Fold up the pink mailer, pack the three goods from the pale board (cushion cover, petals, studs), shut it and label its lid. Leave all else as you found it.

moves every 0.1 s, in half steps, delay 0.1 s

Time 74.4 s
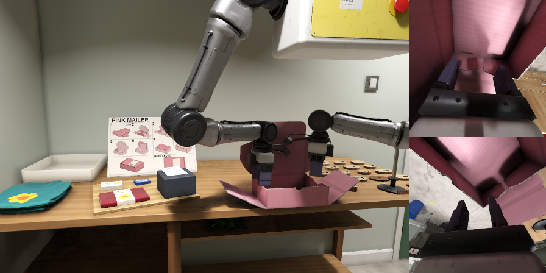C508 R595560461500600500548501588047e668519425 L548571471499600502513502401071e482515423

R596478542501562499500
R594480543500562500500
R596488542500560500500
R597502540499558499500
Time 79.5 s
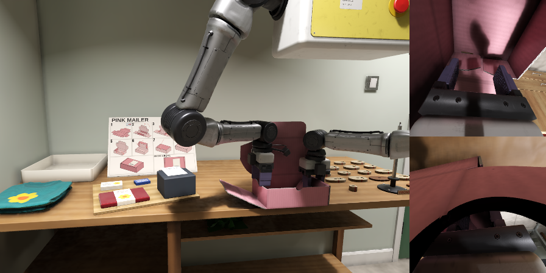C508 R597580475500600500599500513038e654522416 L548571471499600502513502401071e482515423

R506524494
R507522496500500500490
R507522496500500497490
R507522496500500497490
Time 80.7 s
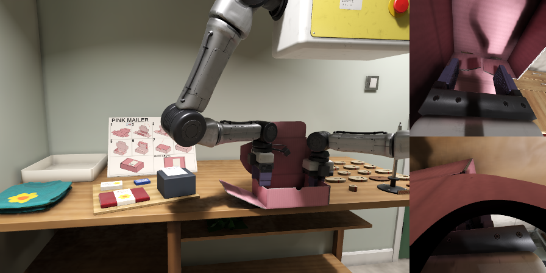C508 R601581475498600500599502513011e657521416 L548571471499600502513502401071e482515423

R506498497500500497495
R506500497500500497495
R506500497499500499495
R506498497
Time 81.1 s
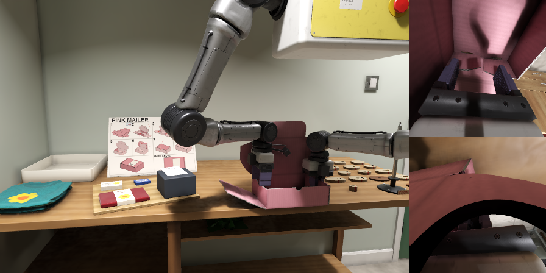C508 R601581475500600500599500513009e656521416 L548571471499600502513502401071e482515423

R506500497500500500508
R504512496
R503524497
R501532496
R501536496500500500508
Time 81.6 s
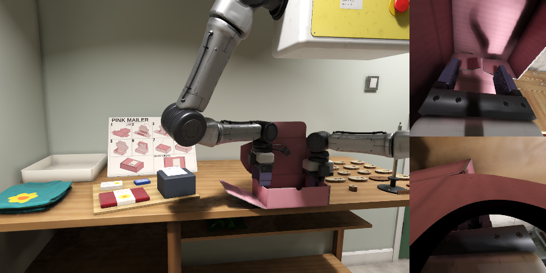C508 R601582475500600500599500513010e656521416 L548571471499600502513502401071e482514423

R503532494
R503526494
R503524494
R503524494 L500522492
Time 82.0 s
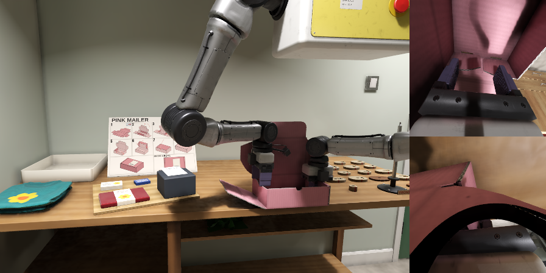C508 R601586476500600500599500513010e655521417 L548571471499600502513502401071e482514423

R503526494
R503526494499500499510
R503524494497500500506
hold
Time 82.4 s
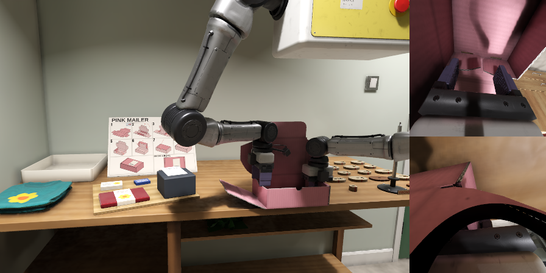C508 R601586476500600501599500513010e655521417 L548571471499600502513502401071e482514423

hold
R503524494499500499500
hold
hold
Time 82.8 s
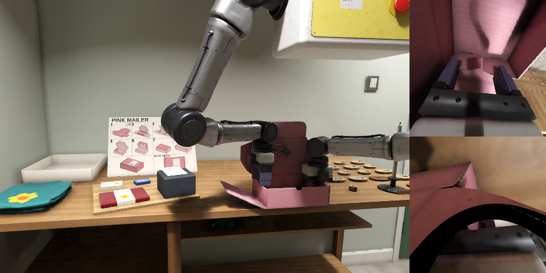C508 R601586476499600501599501513016e655521417 L548571471499600502513502401071e482515423

hold
R504508493
R503494494499500499484
R503492494
R501494496
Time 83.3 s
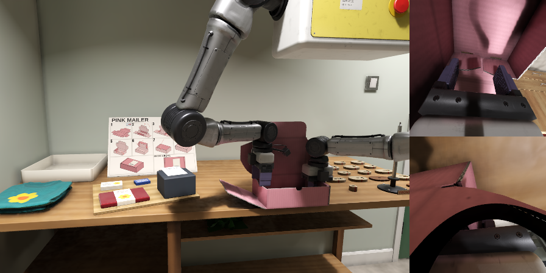C508 R601586476500600500599500513016e655522417 L548571471499600502513502401071e482515423

hold
hold
hold
L500520492496498499500
L500512492496488499500
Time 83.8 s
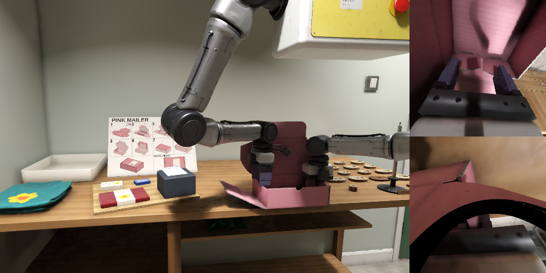C508 R601585475500600500599500513009e655521416 L548571471499600502513502401071e482515423

L500498492496474499500
L497478492499458499500
L494460494499446499480
L483456495500442500500
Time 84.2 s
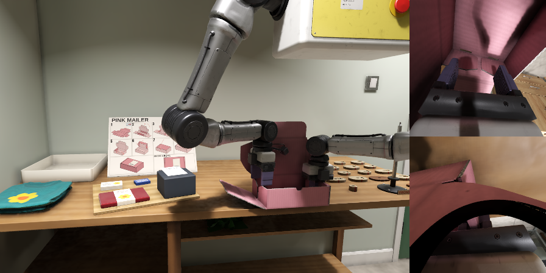C508 R601585475500600500599500513009e655522416 L548570469500600500528500404072e483515421

L473464491500442500500
L459472485500442500500
L451476481500442500500
L449478481500440500500
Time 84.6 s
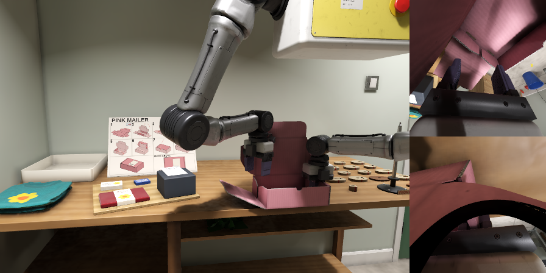C508 R601584475500600500599500513009e655521416 L544562468500600500561500421063e483515412

L449480481500440500500
L450482483500440500500e500488442
L449486484500442500500
L442492486500444500500
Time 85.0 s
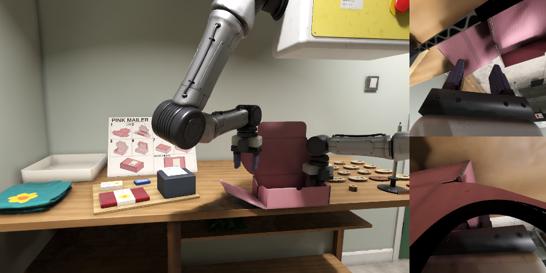C508 R601585475500600500599500513009e655521416 L532557464500600500591500458052e481512400

L430502489500446500500
L415520493500450500500
L405538498499458501500
L415538502500468503500
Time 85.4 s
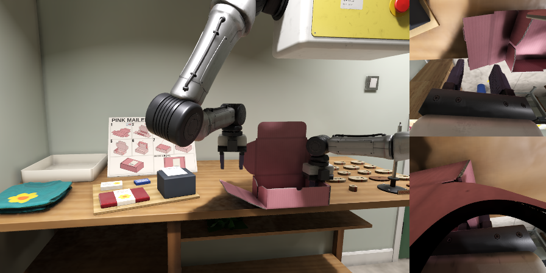C508 R601585475500600500599500513009e655521416 L518557462501600500600499496052e479508390

L436530503501478501500
L469516501500488500500
hold
hold
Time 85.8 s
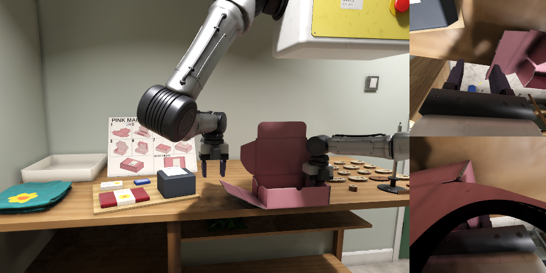C508 R601585475500600500599500513009e655521416 L504563462500600500599500513052e476505387

L501502501
hold
hold
L500500500
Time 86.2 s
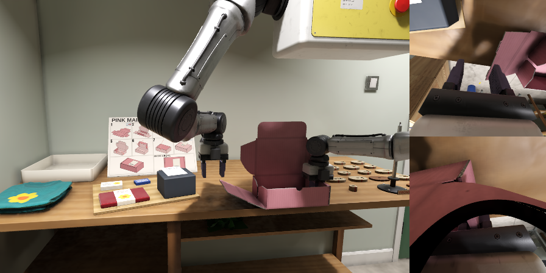C508 R601585475500600500599500513009e655521416 L504564462500600500599500513052e476505387

R500500503
hold
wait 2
L489506497
L482510496
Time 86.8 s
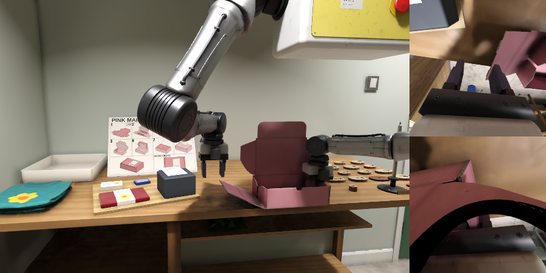C508 R601585475500600500599500513009e655521417 L504563462500600500599500513052e476505387

L482516496
L489524497
L496548499
L501568499
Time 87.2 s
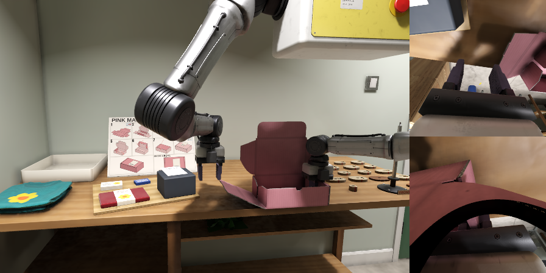C508 R601585475500600500599500513009e655521417 L501566462500600500599500513052e475504386

L514552502
L528516505
L538468506
L547438506
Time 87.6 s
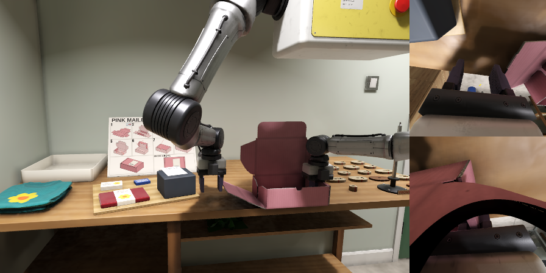C508 R601585475500600500599500513009e655521417 L503576462500600500599500513052e479507388

L558428509
L572434511
L582446512
L589458513
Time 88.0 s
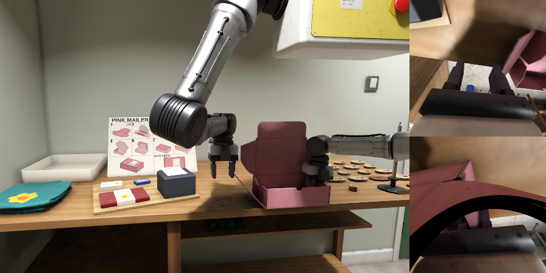C508 R601585475500600500599500513009e655521417 L515563464500600500599500513052e483510389

L594470515
L594480515
L575492511
L557502507
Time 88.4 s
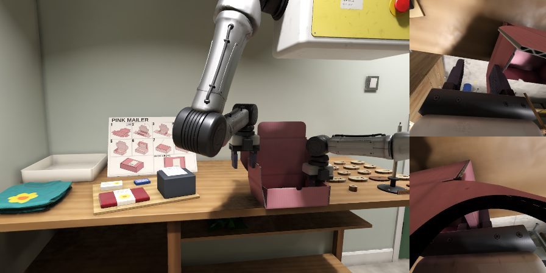C508 R601585475500600500599500513009e655521417 L533556466500600500599500513052e495516394

R497500500 L544514506
L541524506
L538534506
L534544505
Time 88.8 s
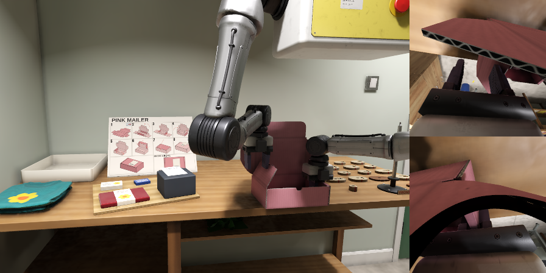C508 R601585475500600500599500513009e655521417 L543557468500600500599500513052e503519397

L523550502
L513554501
L504550498
L501544499500500500496
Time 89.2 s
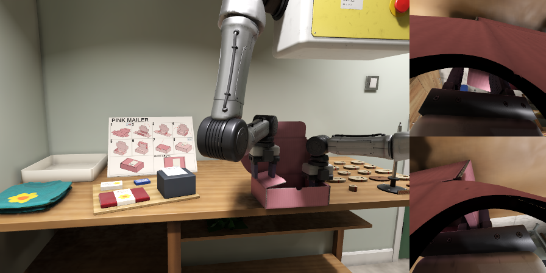C508 R601585475500600500599500513009e655522417 L549568469500600500599500514052e507520398

L499540499
L499540499500500500486
L496540499
L496540499500500500478
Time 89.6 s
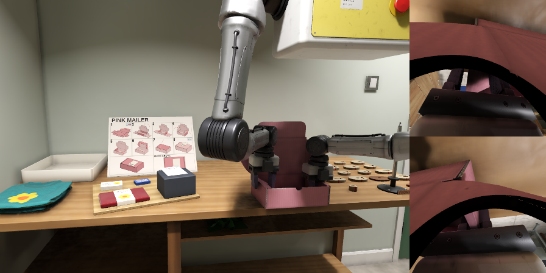C508 R601585475500600500599500513009e655521417 L549576468500600500599500514048e508520399

L493536499
L496532499500500500482
L496524499
L493522499500500500490
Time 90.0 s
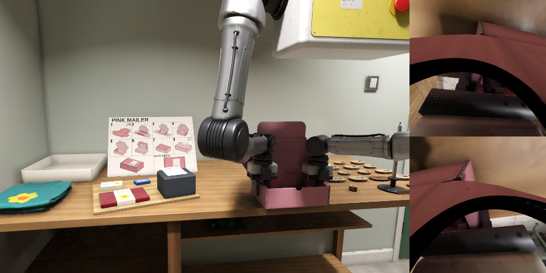C508 R601585475500600500599500513009e655521417 L548582468500600500599500513025e508520399

L491522497500500503490
L493522499499500504490
L491518497499500504490
L487514496
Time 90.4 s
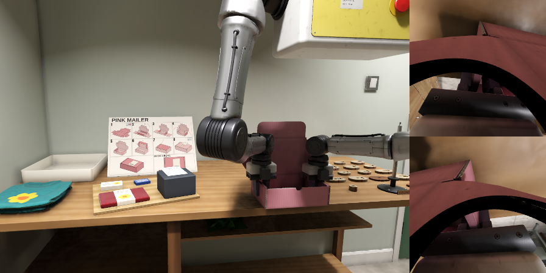C508 R601585475500600500599500513009e655521417 L548582468502600500599498513022e507520398

L486510498499500507500
L484504496
L484498496
L484494496499500507490
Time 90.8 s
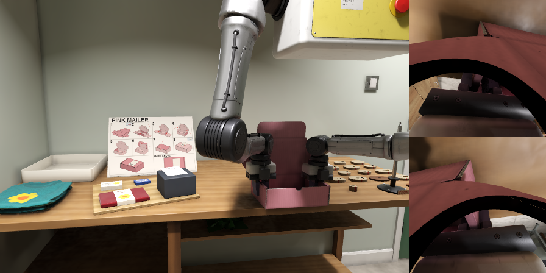C508 R601585475500600500599500513009e655522417 L547582468503600501599497513020e506520398

L490494499499500504491
L494496500499500504493
L497498500500500503495
L497500500500500503495
